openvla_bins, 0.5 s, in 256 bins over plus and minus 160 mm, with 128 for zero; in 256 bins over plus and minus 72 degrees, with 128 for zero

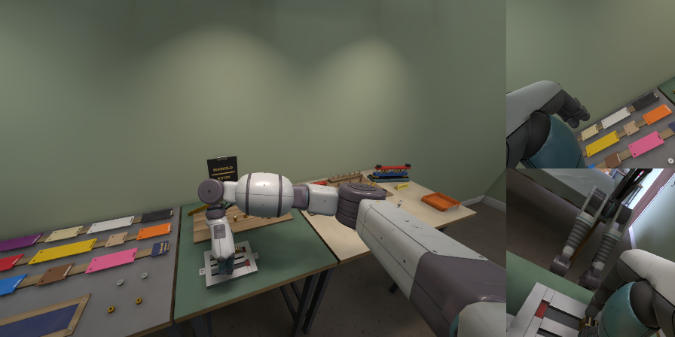R -84 322 565, 2 89 46, 18 45 -87, 4, tips 21 41 154, 24 76 155, 9 55 89. L -507 16 216, 0 88 48, 35 45 -82, 119, tips 22 14 152, 30 -130 154, 6 -130 154. Camera 596, 0 -88 -48

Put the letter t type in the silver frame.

126 129 127 128 128 128 3 128 128 128 128 128 128 128 128 128 128 128 128 128 128 128 255 128 128 128 128 128 128 128 128 128
